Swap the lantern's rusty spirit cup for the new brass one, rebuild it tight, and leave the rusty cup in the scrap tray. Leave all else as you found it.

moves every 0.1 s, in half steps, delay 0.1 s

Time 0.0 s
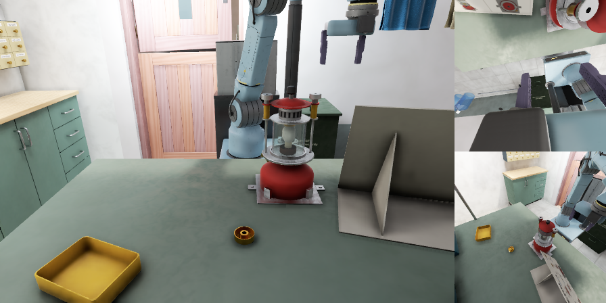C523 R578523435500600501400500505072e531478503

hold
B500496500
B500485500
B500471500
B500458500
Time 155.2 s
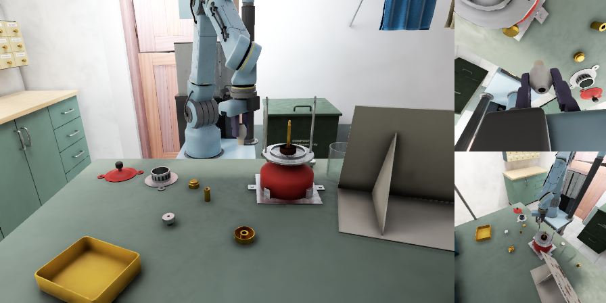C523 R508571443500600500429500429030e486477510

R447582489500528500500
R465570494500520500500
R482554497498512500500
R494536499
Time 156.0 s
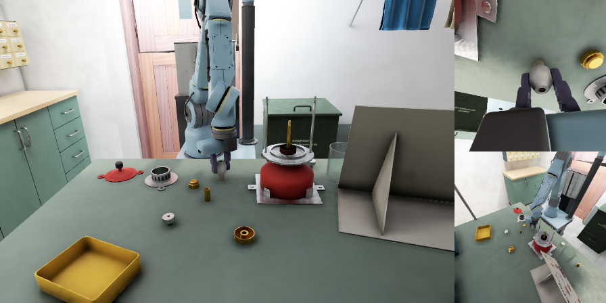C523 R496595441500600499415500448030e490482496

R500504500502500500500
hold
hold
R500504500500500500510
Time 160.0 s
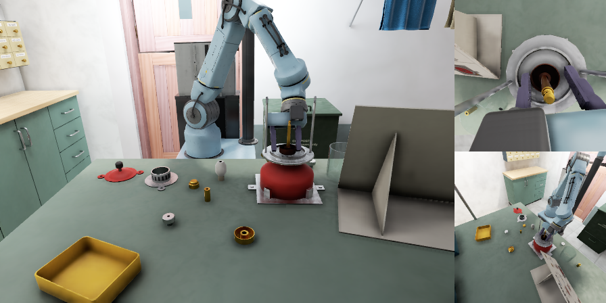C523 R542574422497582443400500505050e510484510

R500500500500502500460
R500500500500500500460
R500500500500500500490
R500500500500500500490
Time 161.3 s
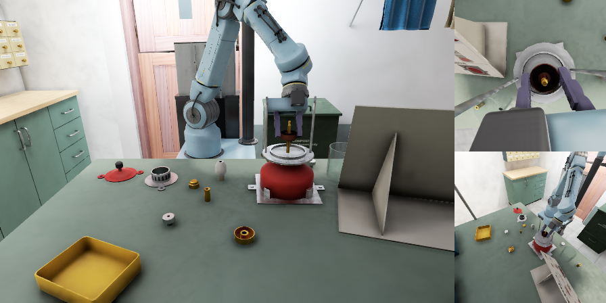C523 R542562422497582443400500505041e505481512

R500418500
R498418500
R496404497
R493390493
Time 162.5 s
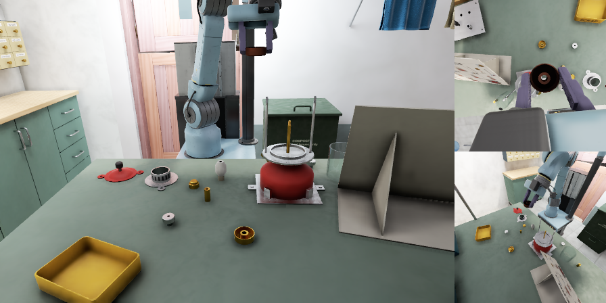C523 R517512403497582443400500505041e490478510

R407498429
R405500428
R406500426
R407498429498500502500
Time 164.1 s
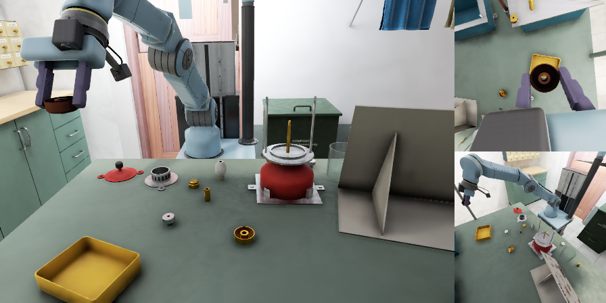C523 R446527348497582443400500505041e463514452

R486584487
R495594493
R500600500
R500610500e514496502
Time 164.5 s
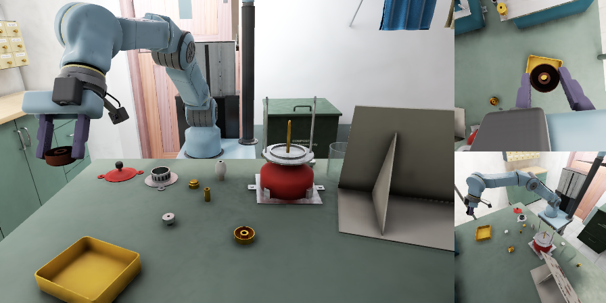C523 R443546346497582443400500505041e464511454

R500616500e511506494
R500618500
R500612500
R500598500
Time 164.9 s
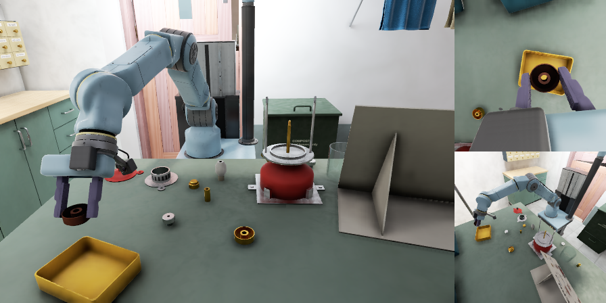C523 R443572346497582443400500505041e466512454

R500576500
R500550500
R500526500
hold
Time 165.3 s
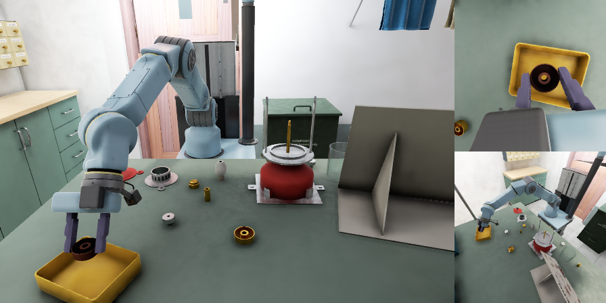C523 R443587346497582443400500505041e464516450

R500502500
hold
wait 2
R496506509
R493514517
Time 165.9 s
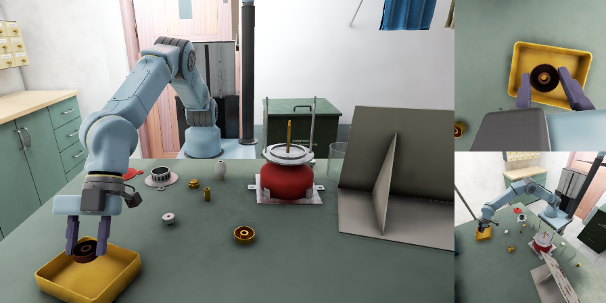C523 R443587346497582443400500505041e464517450

R493528515
R497542506
R500544502
R500534500
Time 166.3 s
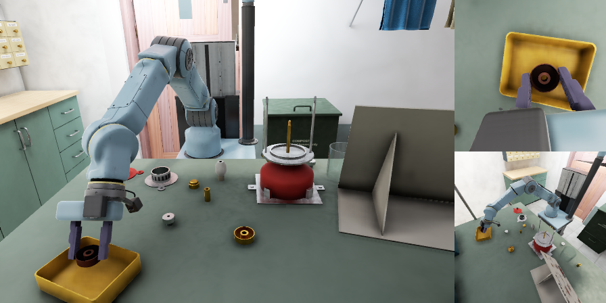C523 R442593349497582443400500505041e463517450

R500524500
R500518500
R500510502
hold
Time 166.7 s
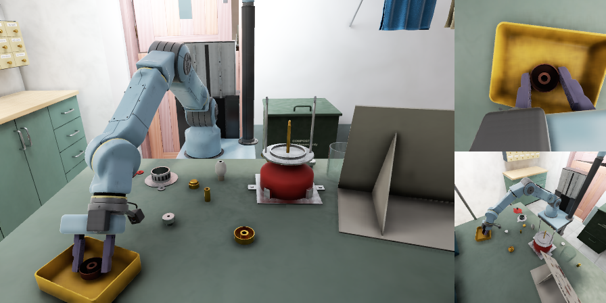C523 R442600349497582443400500505041e462519449

hold
R500500500
R500502498
hold
R500502500
hold
hold
R500502500500500500510
R500502500500500500509
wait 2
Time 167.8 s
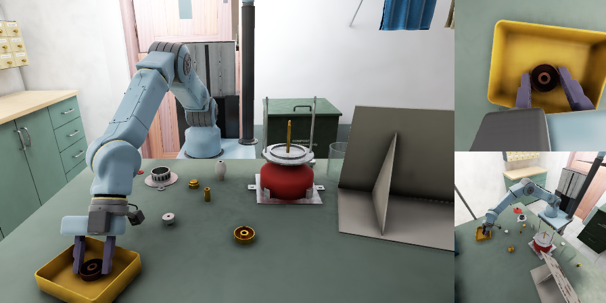C523 R442600349497582443400500505041e461519449

hold
hold
hold
hold
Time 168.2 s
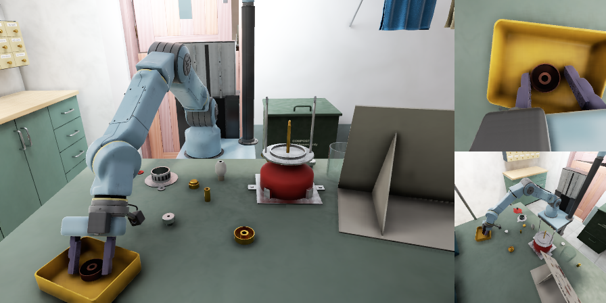C523 R442600349497582443400500505050e461519449

R502494500
R506484501
R506464499
R504440499
R506430503500498500500
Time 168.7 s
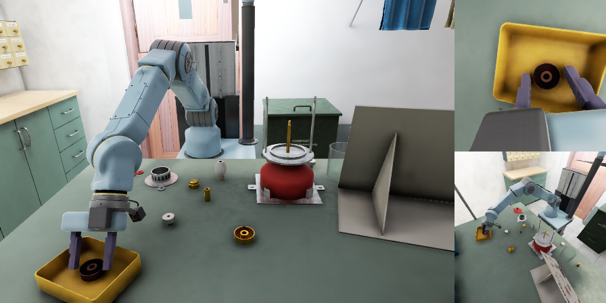C523 R443597349497582443400500505050e463518450

R513442506500494500500
R528462513500482500500
R555486524500468500500
R577498536500454500500
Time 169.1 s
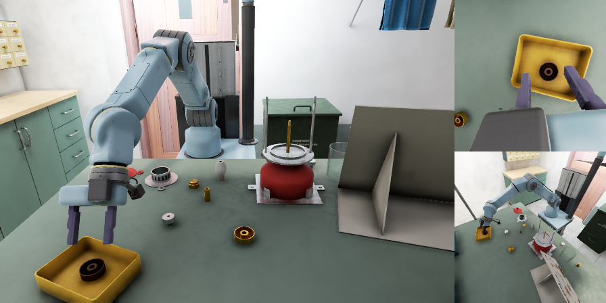C523 R447584350501582442400500499050e463512454

R598504544500444500500
R605506549500438500500
R609506552502436502500
R612506555502434502500
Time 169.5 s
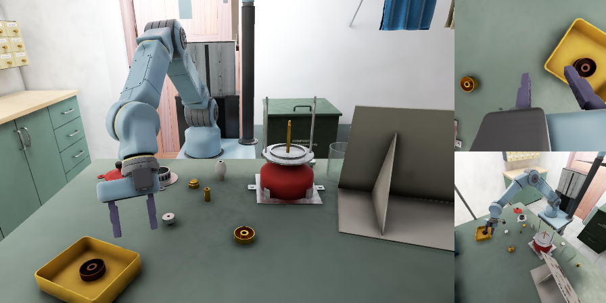C523 R466584359523582447408500460050e458506460

R614504557500434500500e493498505
R608506554500436498500e498502498
R604506553500436498500
R589508546502444500500
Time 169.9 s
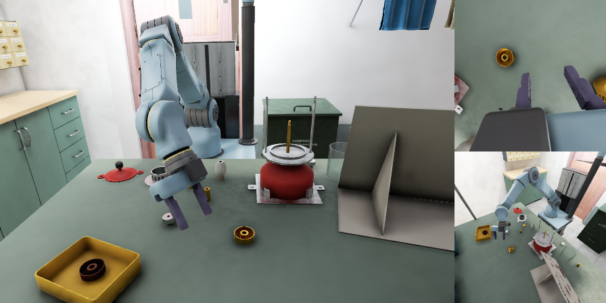C523 R491585371545582464438499421050e456505462

R569510537502458500500
R544514524500474500500
R520520512500488500500
R508518503500494500500
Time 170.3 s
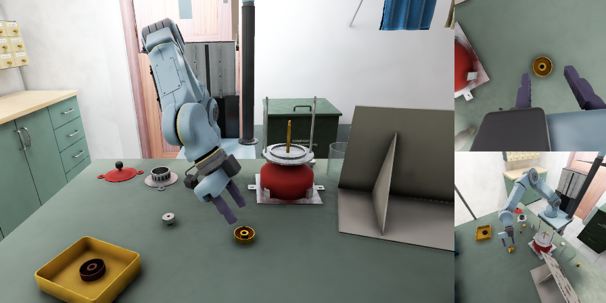C523 R506587380554582481467500406050e457507459

R502510500
hold
hold
hold
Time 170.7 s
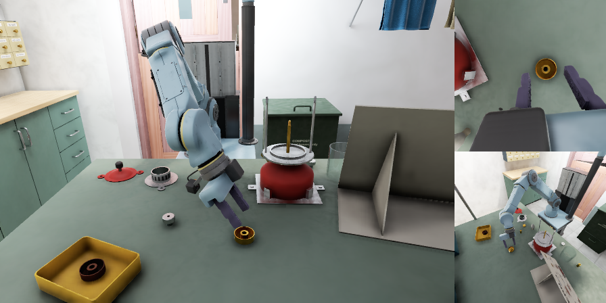C523 R507590380554582482470499405050e457508458

R503510496
R507522495
R510536492
R510544492
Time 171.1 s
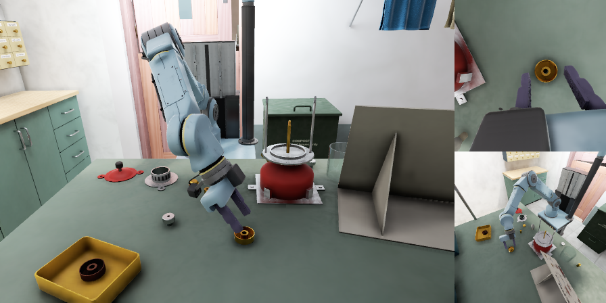C523 R508593379554582482470500405050e457510457

R506542491
R499528492
R497512495
hold
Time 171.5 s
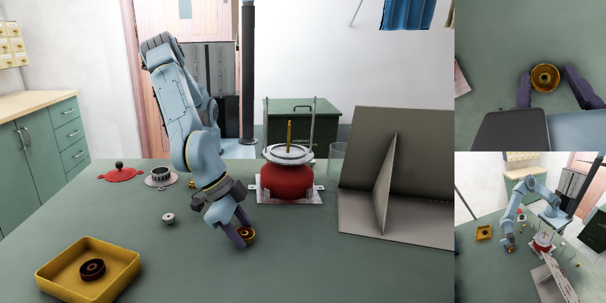C523 R509601378554582483470500405050e457515452

hold
R500500500500500500460
R500500500500500500460
R500500500500500500460
R500500500500500500460
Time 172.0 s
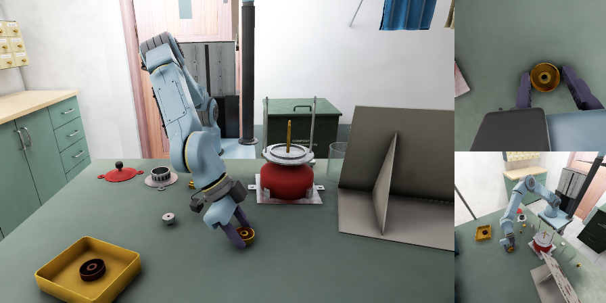C523 R509601378554582482470500405043e457515452

R500500500500500500490
R500500500500500500490
R500500500500500500490
hold
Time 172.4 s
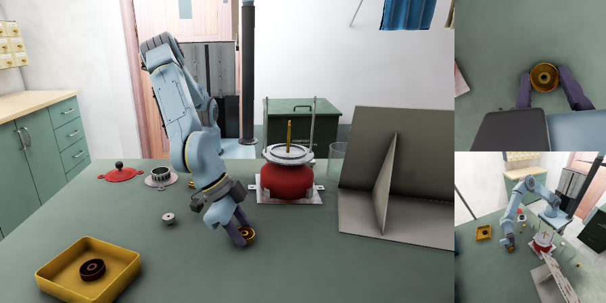C523 R509601377554582482470500405041e457515452

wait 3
R500488500
R502472502500502500500
R505446507500508500500
R510422512500516500500
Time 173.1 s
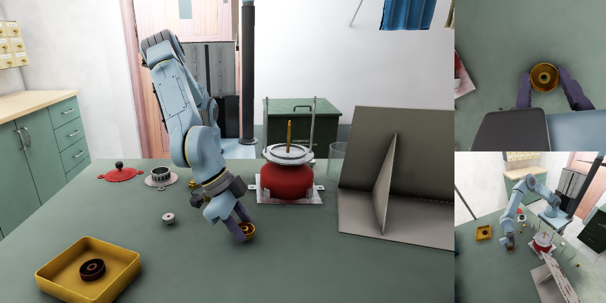C523 R509597378554582482468500405041e457514453

R515402519500526500500
R520392524500534500500
R522392526500536500500
R522390526500538498500
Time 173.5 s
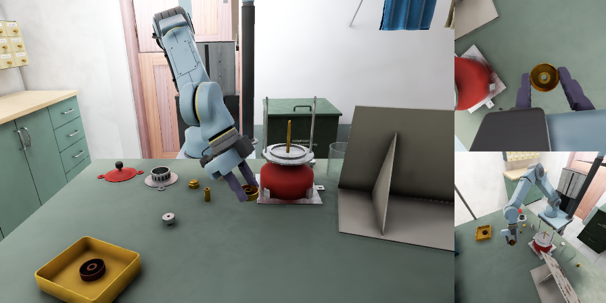C523 R512575382549582470449500414041e464499466

R521390528500538498500
R523390531500538500500
R528396537500540500500
R531404542500542500500
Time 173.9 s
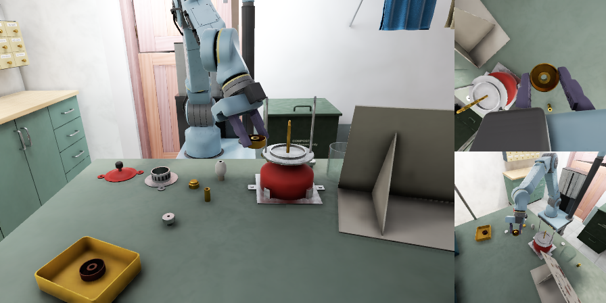C523 R517550389539582457426500433041e474486484

R539416556500542500500
R547432565500544500500
R552460570502542500500
R558486575502538500500
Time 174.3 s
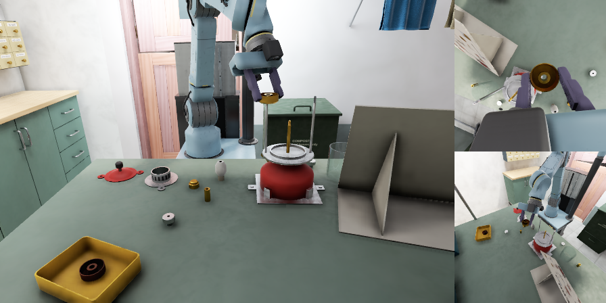C523 R527533401523582447408500461041e483479502

R554512571500536500500
R549536566500536500500
R542550558502536498500
R533560544502534498500
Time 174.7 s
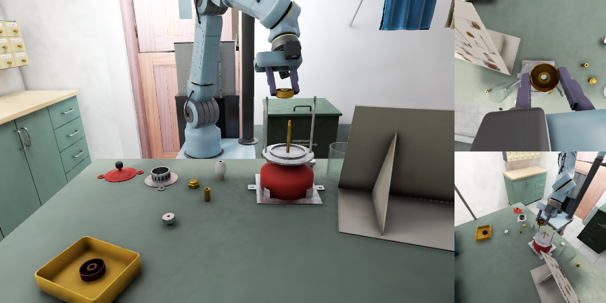C523 R538537417507582443401500487041e488477512

R521566530500528500500
R511554516500518500500
R505532507
hold
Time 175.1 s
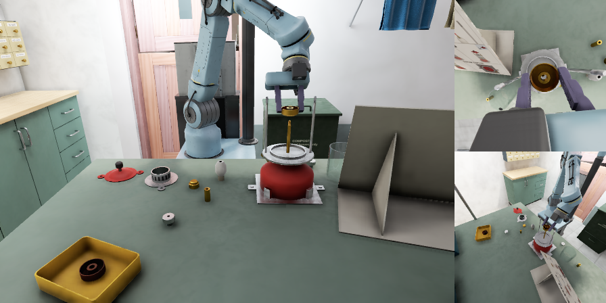C523 R542549422497582442400500505041e494478512

R500504500
hold
hold
R500508498
R498516498
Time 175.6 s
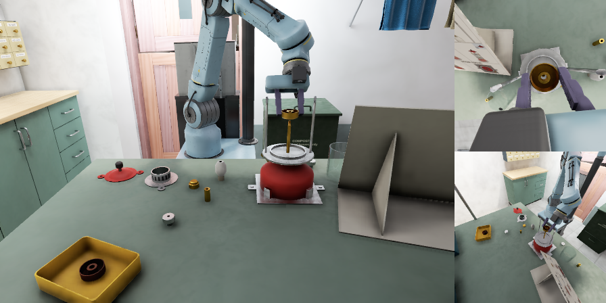C523 R542550422497582443400500505041e494478511

R498518498
R500514500
R500510500
hold
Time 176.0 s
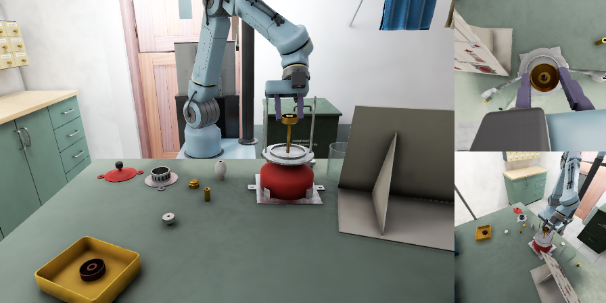C523 R542554422497582443400500505041e495479510

R500500500
hold
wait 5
R502510500
R502524500
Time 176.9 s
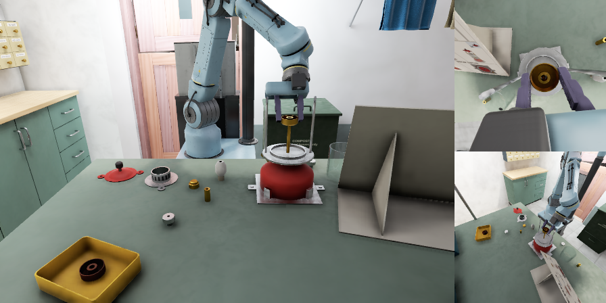C523 R542554422497582442400500505041e496479510

R500538500
R500544500
R500550500
R500550500
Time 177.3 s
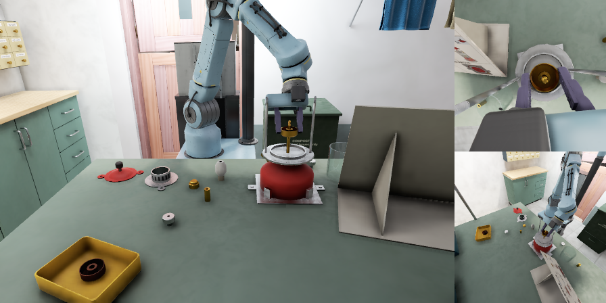C523 R542563422497582442400500505041e498480508

R500546500
R500538500
R500528500
R500518500
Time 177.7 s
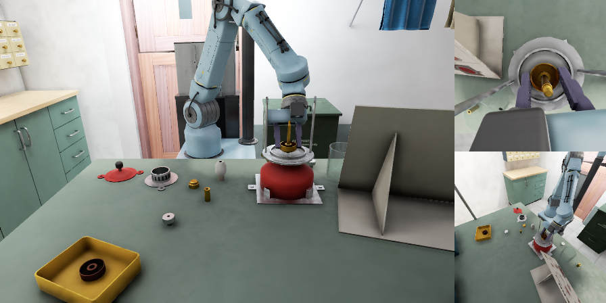C523 R542572422497582442400500504041e503482505

R500510500
hold
hold
R500504500502502498510
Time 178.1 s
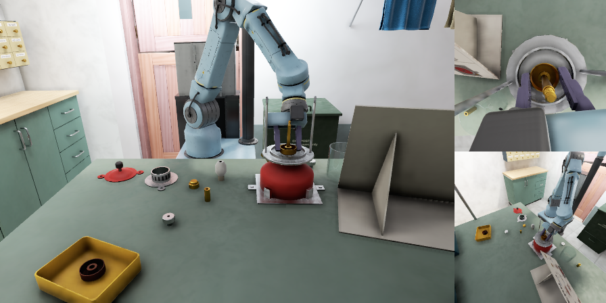C523 R542574422497582442400499504041e504483505

R500504500502502498509
hold
hold
R502492500
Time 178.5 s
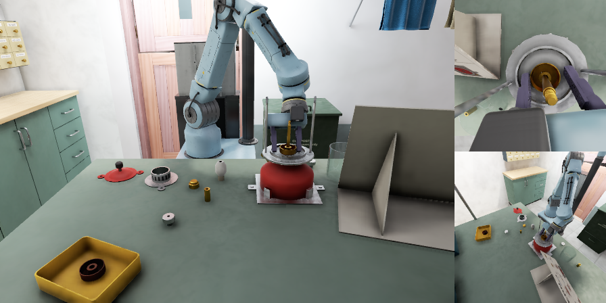C523 R542574422497582443400500505050e504483504

R506482499
R507466505502500500500
R505450515510498500500
R501440531523500498500
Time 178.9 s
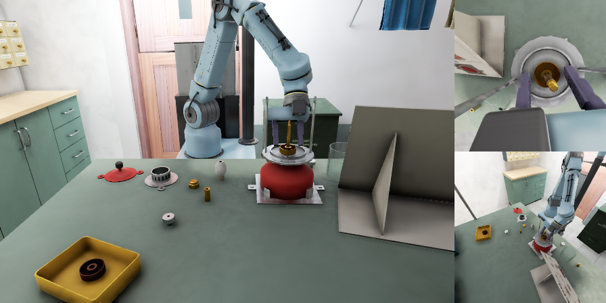C523 R543569423497583444400500505050e502482505

R499442551535500498500
R503444563543500500500
R505444564545500498500
R502450555539498497500
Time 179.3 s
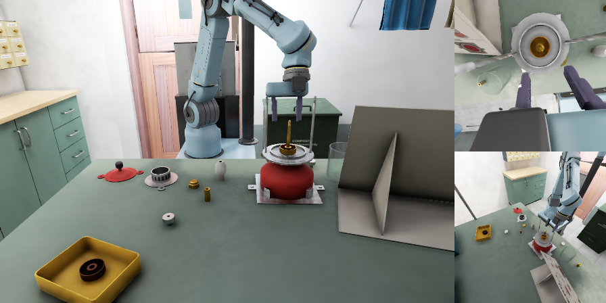C523 R544556434498595469400500506050e494479509

R499464540529498499500
R490474525518500499490
R474482508
R457488500502498500500
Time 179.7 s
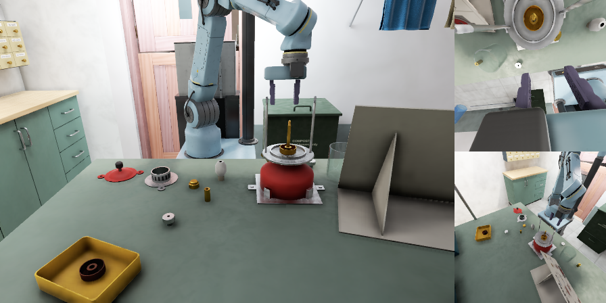C523 R542548442500599487400500505050e491478510

R449502499502496500500
R441522498502488500500
R429544498504476501500
R419562498508468501500
